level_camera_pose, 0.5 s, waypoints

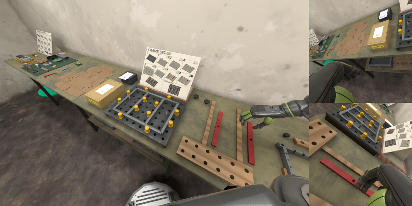R 480 446 292, -2 100 -1, -85 -2 52, 35, tips 15 22 125, 24 72 125, 6 72 125, -10 40 66, -21 39 60. L -473 212 121, 0 100 0, 18 0 -98, 96, tips 15 12 123, 21 -106 124, 4 -106 125, -13 -107 122, -28 -104 102. Base. Head -10 45. Camera 1390, 0 71 71, 100 0 0
R620612323498600499415498552035t500500500i500500500m500500500r500500500l500500500 L382553280500600500518500402096t500500500i500500500m500500500r500500500l500500500 B500500500 E500500

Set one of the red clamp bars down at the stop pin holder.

R637626317498600499415499553035i500501500
